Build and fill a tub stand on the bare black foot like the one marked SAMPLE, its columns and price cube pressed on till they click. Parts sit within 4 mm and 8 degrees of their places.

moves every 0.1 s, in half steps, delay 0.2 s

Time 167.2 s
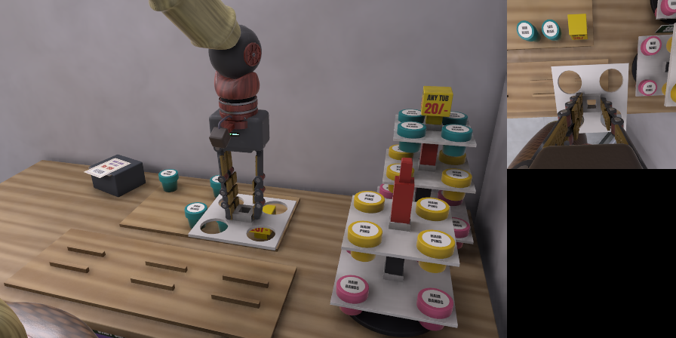C526 R493593418500600500595500470035e432461358

R558402494
R569412494
R580424491
R589436490
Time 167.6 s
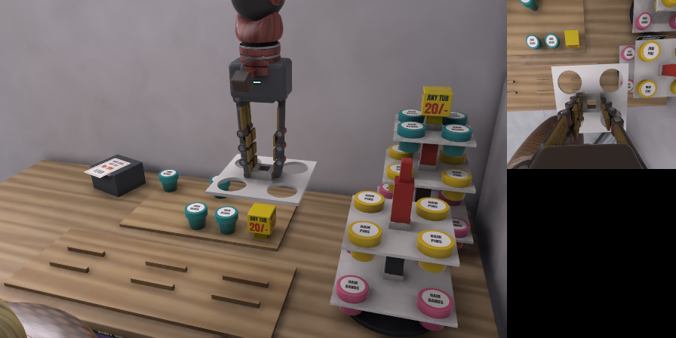C526 R505573418500600500595500470035e433459355

R597452490
R603468490
R607484488
R609494490
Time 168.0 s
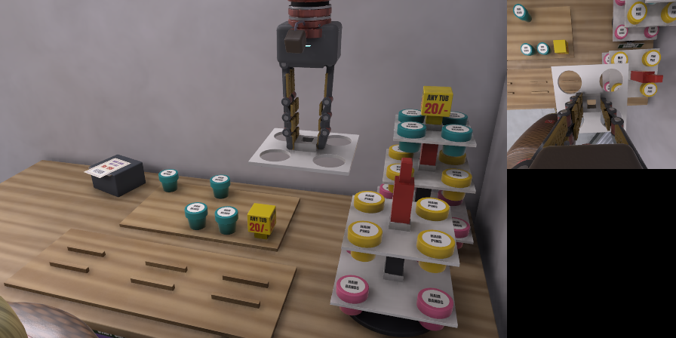C526 R526563416499600500595501470035e443461358

R606502490
R603506490
R589508490
R573506492
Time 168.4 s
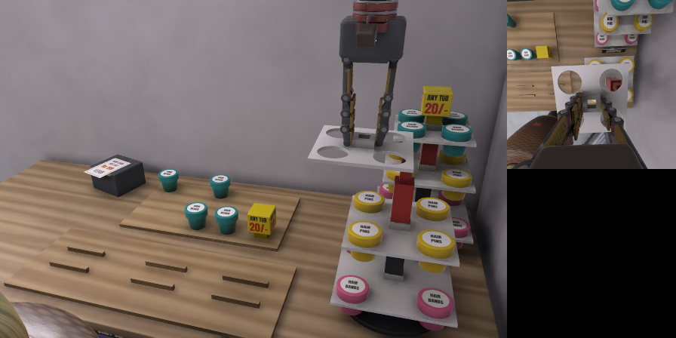C526 R549563414499600500595501470035e460469363

R549502494
R528500496
R510496498
hold
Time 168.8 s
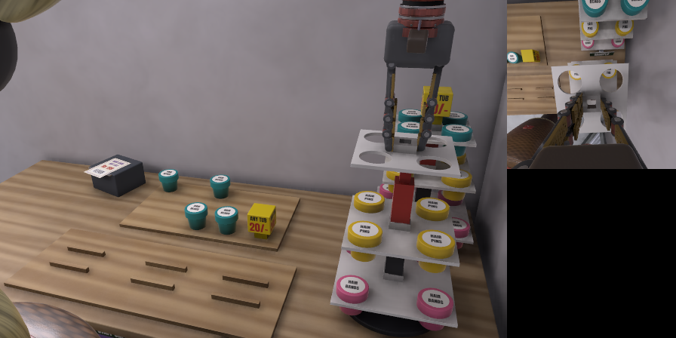C526 R561565413499600500595501470035e468475365

hold
hold
hold
hold
hold
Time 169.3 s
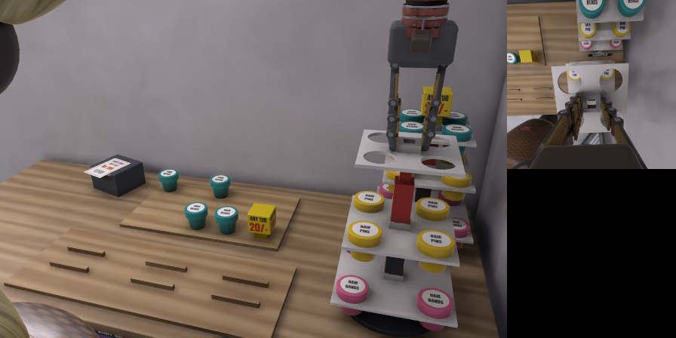C526 R562565413500600500595500470035e469475365

R496494499
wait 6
R497498500
R497502500
R496506502
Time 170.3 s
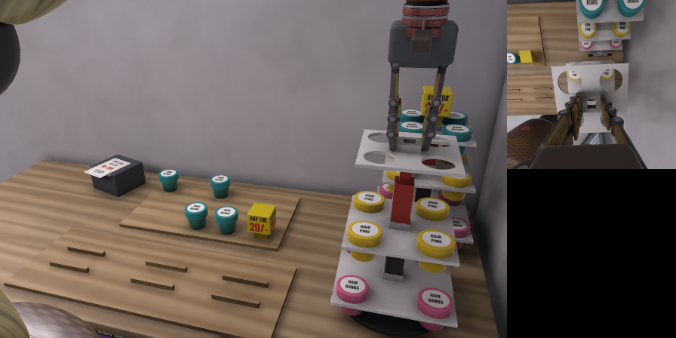C526 R562565413500600500595500470035e469475365

R496508499
R496506499
R496506499
R497506500
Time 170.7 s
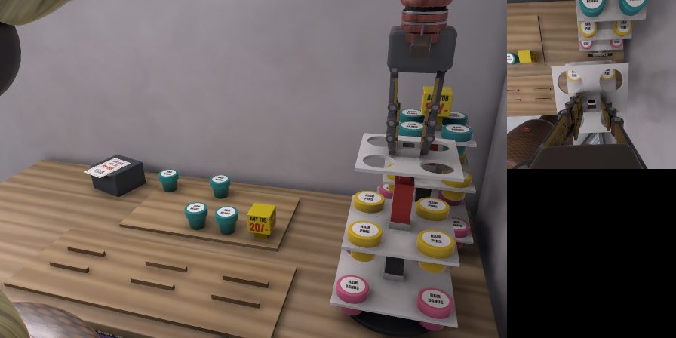C526 R562568413500600500595500470035e469475366

R497508500
R497506500
R496506499
R496508499
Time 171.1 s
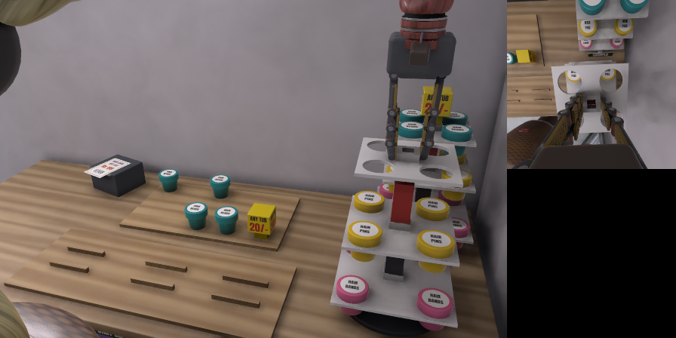C526 R562570414500600500595500470035e470476366

R496508499
R497506497
R497506497
R497506500
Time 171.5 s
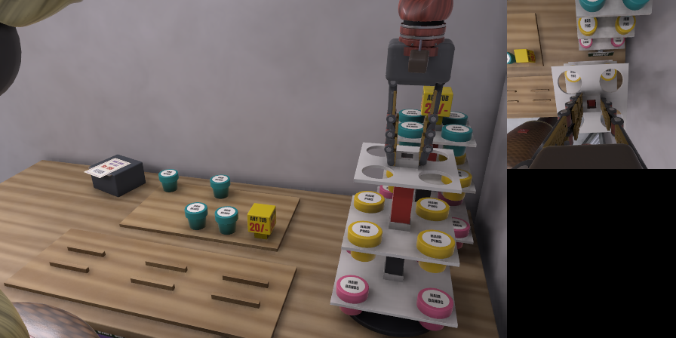C526 R562572414500600500595500470035e470476366

R497508500
R496506499
R496508499
R496506499
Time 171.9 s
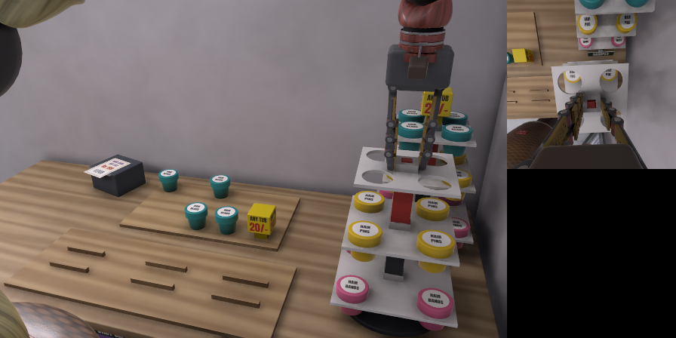C526 R562575414500600500595500470035e470477366

R499506499
R499506499
R496508499
R496506499
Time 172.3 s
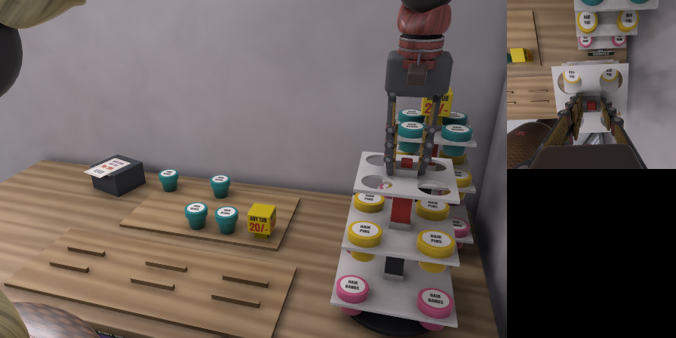C526 R562577413500600500595500470035e471478366

R496504499
hold
hold
R497498500500500500517
hold
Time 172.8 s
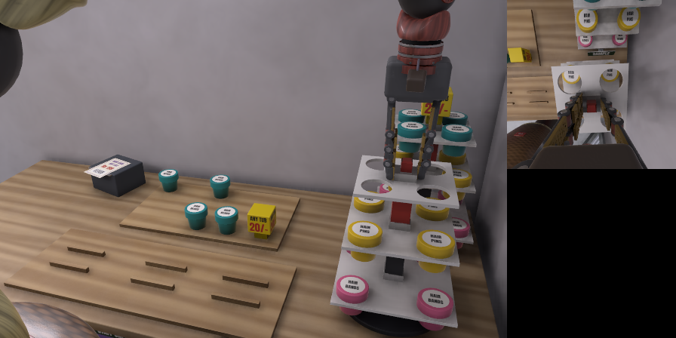C526 R562578413500600500595500470035e471478367

hold
hold
hold
hold
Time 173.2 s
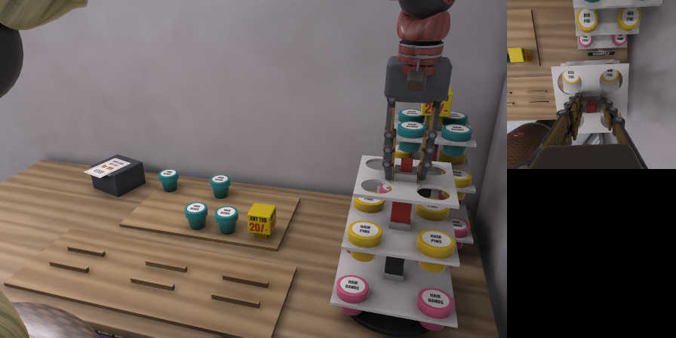C526 R562579414500600500595500470046e471478367

R497494497
hold
hold
R496496499
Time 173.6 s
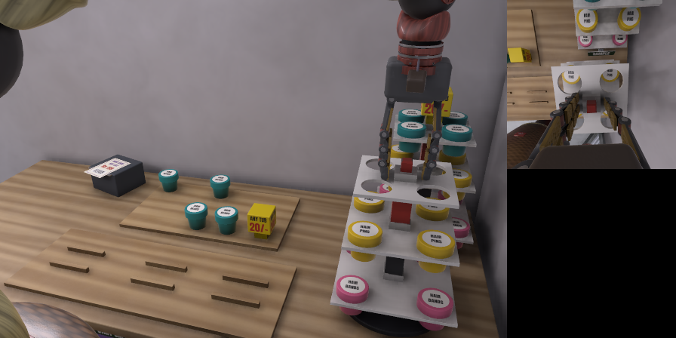C526 R562578413500600500595500470052e471478367

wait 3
R496496499
hold
hold
R496478499
R496458499
R492438506
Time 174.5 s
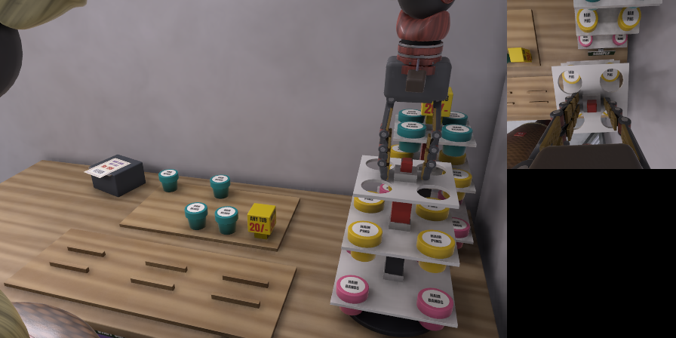C526 R561578413500600500595500470052e471478366

R482432516500498500516
R464444538
R445470558
R434498576500498500500
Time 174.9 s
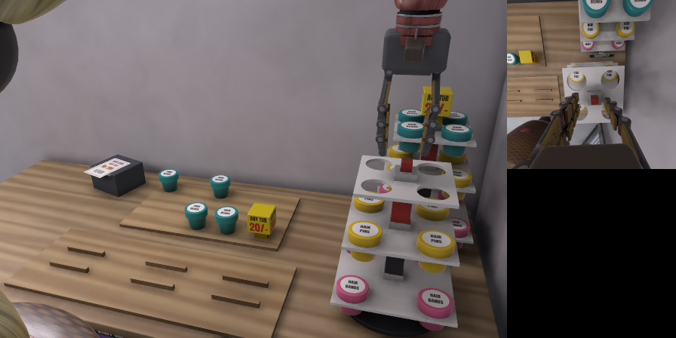C526 R558565417500600500596500470052e467474367

R429514581
R427526583500498500500
R429532581500496500500
R430540580
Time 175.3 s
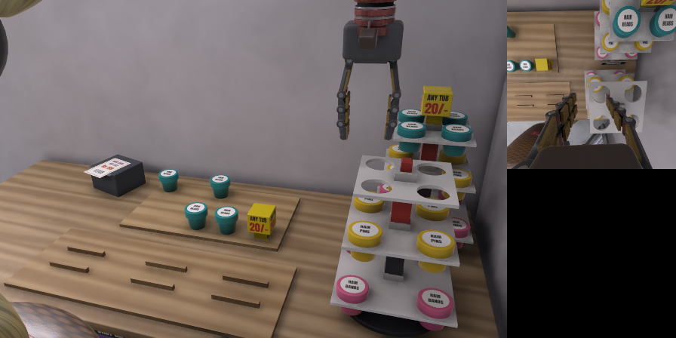C526 R544568434500600499596500472069e461473373

R430542577501496501500
R430546577503496500500
R432546578503496500500
R433548577501496501500
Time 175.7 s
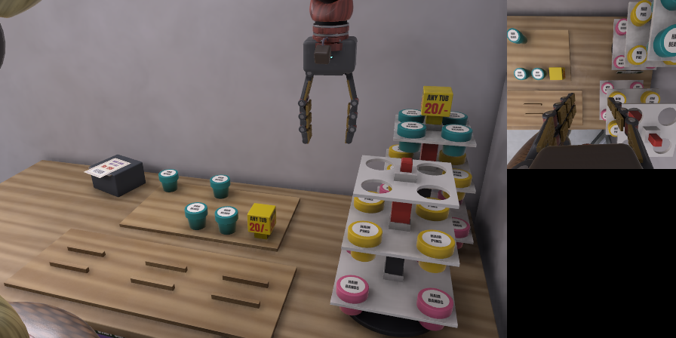C526 R530577451500600499597499474068e456475381

R433548577501496501500
R433550577501496501500
R433550577503496500500
R434548576503496500500
